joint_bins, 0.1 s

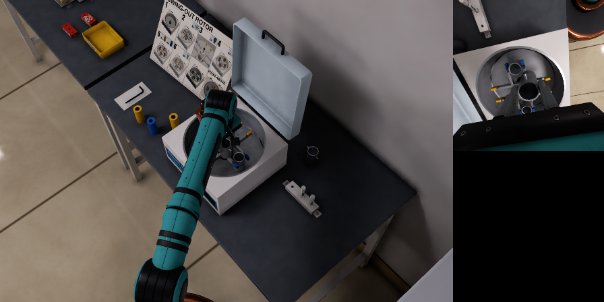R joints -69 3 88 -1 89 -56, 286 589 239, 1 -1 -100, -81 -58 0, 39. Base. Camera 286 -316 1709, 0 51 -86, 99 -9 -5

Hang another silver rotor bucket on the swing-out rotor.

123 128 130 128 126 135 2 128 128 128
